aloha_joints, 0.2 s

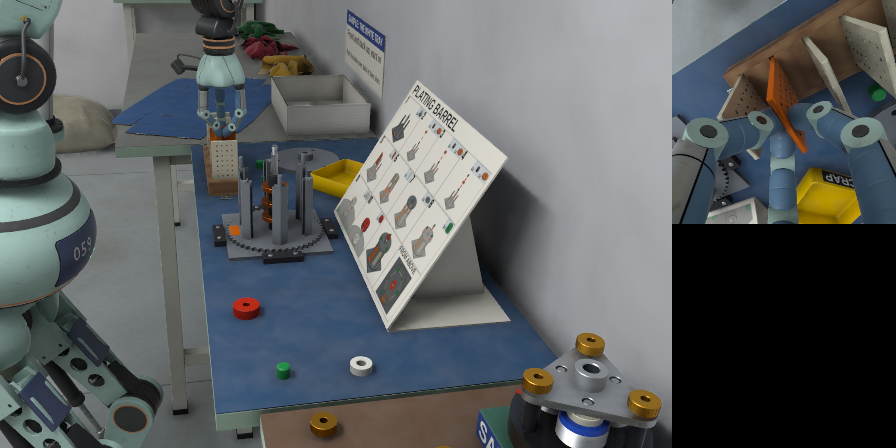R joints -46 11 127 -11 35 7, 242 267 118, 1 0 -100, 67 75 1, 1, tips 0 -7 146, 10 6 147, -6 2 146. Torso joints 260. Base. Camera 585 -1061 556, -8 90 -43, 99 10 3
[-0.807, 0.200, 2.222, -0.192, 0.617, 0.116, 0.01, 0.000, -0.007, 0.146, 0.010, 0.006, 0.147, -0.006, 0.002, 0.146, 0.260, 0.000, 0.000, 0.000]

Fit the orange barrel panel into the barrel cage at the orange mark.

[-0.817, 0.116, 2.185, -0.166, 0.737, 0.039, 0.06, 0.000, 0.008, 0.137, -0.012, -0.007, 0.132, 0.013, -0.007, 0.133, 0.260, 0.000, 0.000, 0.000]
